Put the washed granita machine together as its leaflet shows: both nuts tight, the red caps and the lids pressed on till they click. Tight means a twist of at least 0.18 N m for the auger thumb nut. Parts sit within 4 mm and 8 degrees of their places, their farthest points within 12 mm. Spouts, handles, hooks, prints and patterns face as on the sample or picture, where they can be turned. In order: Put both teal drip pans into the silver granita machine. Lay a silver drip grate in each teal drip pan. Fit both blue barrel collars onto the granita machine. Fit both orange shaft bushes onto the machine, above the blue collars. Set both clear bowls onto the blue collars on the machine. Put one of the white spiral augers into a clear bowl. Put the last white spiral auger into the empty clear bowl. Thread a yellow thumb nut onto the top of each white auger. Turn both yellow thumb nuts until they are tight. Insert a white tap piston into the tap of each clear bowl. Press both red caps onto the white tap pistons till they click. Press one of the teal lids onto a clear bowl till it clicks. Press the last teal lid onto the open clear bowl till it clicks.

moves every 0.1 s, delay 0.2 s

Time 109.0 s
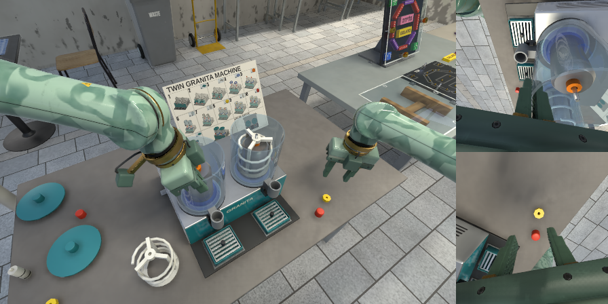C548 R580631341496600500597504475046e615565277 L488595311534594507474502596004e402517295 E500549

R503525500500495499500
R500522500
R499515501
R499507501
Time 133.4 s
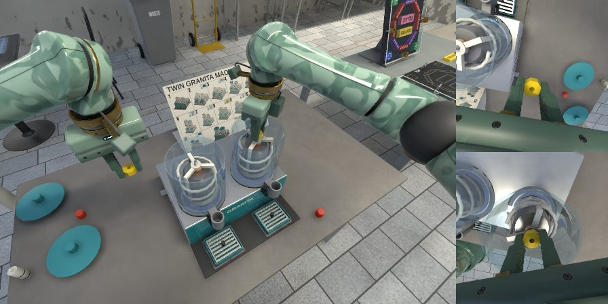C548 R518592348498600500550501586023e577548304 L455582316499600500414499449023e392545288 E500549

L545493518
L542497516
L534505513e531507513
L525514510e524516508
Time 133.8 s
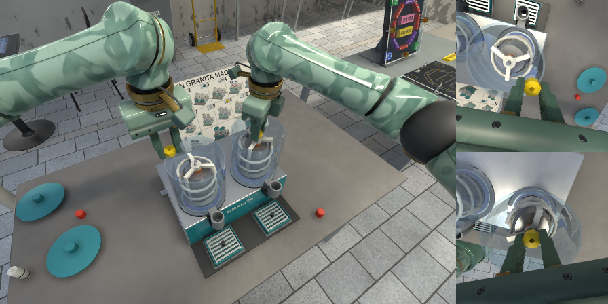C548 R518592348498600500550501586023e577548304 L475578324499600500414499449023e409539299 E500549

L514520505
L505519501
L500512500
hold
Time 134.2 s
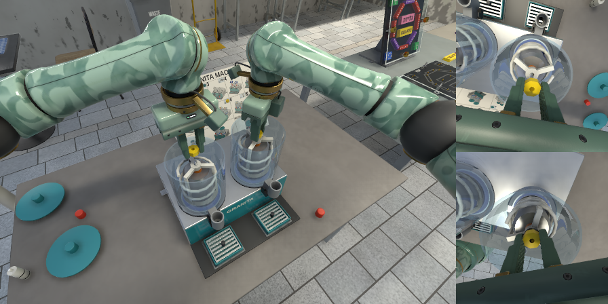C548 R518591348498600500550501586023e577548304 L482585326500600500414500449023e416545301 E500549

hold
hold
L500504499
L500508499
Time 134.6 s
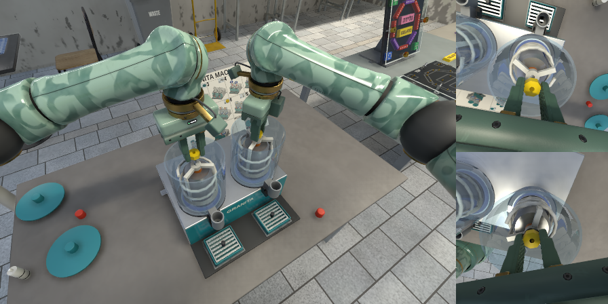C548 R518591348498600500550501586023e577548304 L481586327500600500414500449023e416546301 E500549

L500509499
L500508499
L500507500
L500506500
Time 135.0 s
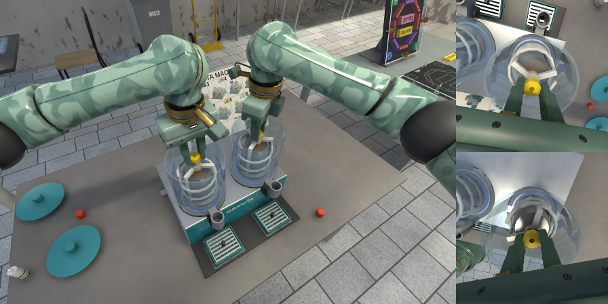C548 R518591348498600500550501586023e577548304 L481590326500600500414500449023e416549300 E500549

L500504499
hold
hold
R500501499500523500507 L500501499500523500507e503511498
R499501499500547500500 L500501500500547500500
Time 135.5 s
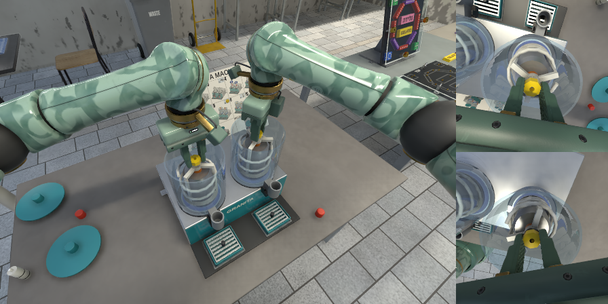C548 R518591348498600500550501586023e577548304 L481591327500600500414500449023e416550300 E500549

R499501499500557500500 L500501499500556500500e507520496
R499501499500557500500 L500501499500556500500
R499501499500557500500 L500501499500557500500
R499501499500558500500 L501501500500557500500e503506499
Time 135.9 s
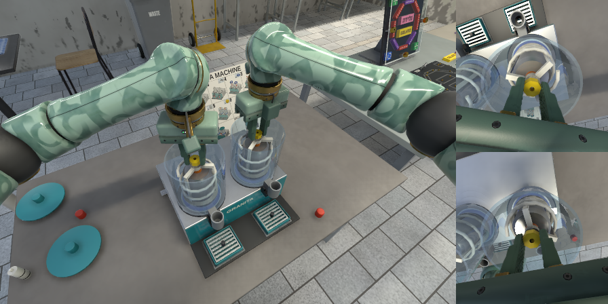C548 R518592348499600500598501518023e577543304 L481592327500600500405500530024e418557299 E500549

R499501499500558500500 L501502500500557500500e501503500
R499501499500557500500 L500502499500556500500e501503500
R499501499500557500500 L500502499500557500500e500503499
R499501499500556500500 L500502499500557500500e500500500
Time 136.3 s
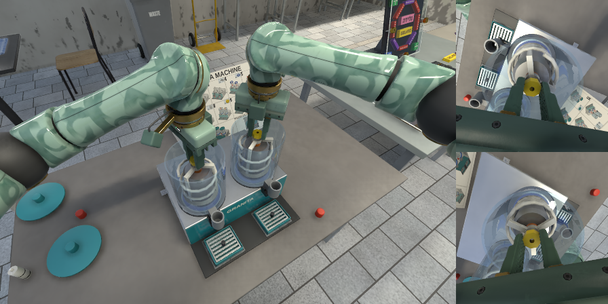C548 R518591348500600500584500446023e577537305 L481592327499600500450499587024e419559299 E500549

R499501499500557500500 L501502499500557500500e500501500
R499501499500557500500 L501502499500556500500e501503499
R499501499500557500500 L500502499500557500500e500503499
R499501499500557500500e497483500 L500502499500557500500e500502499
